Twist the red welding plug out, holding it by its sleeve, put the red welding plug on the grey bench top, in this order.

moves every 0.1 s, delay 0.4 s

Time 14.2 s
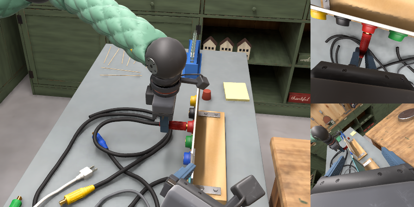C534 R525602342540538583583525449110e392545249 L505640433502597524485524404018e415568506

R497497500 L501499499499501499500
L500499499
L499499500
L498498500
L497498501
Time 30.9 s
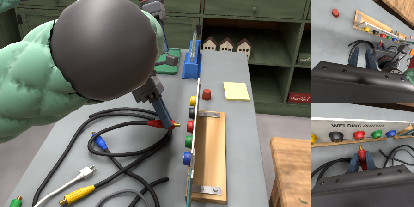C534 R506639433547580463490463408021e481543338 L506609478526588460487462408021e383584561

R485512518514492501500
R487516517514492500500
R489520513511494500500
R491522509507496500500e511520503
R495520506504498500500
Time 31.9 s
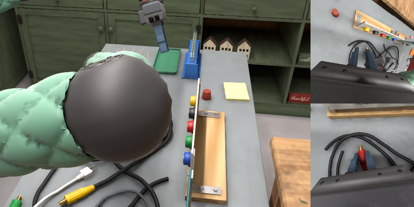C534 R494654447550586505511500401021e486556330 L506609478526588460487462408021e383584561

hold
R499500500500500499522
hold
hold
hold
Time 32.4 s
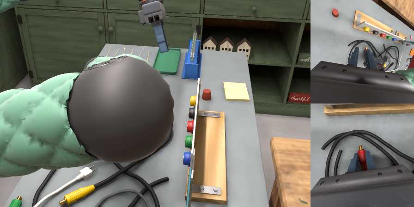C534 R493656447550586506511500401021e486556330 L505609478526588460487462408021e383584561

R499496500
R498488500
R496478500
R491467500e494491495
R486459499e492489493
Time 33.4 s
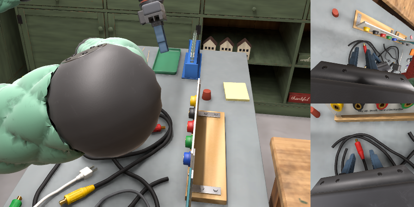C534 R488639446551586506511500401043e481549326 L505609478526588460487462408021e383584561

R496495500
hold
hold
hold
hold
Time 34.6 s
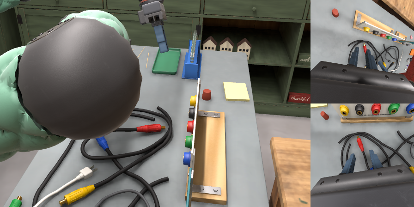C534 R482628446551586506511500401043e478544325 L505609478526588460487462408021e383584561

hold
hold
hold
hold
hold
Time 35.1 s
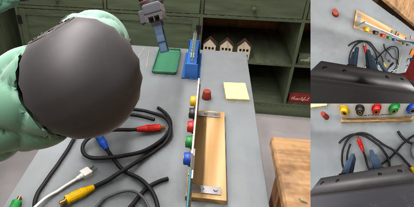C534 R482628446551586506511500401043e478544325 L505609478526588460487462408021e383584561

hold
hold
hold
hold
hold
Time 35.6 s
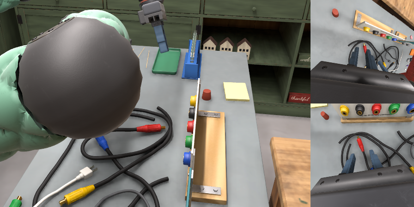C534 R482628446551586506511500401043e478544325 L505609478526588460487462408021e383584561

done
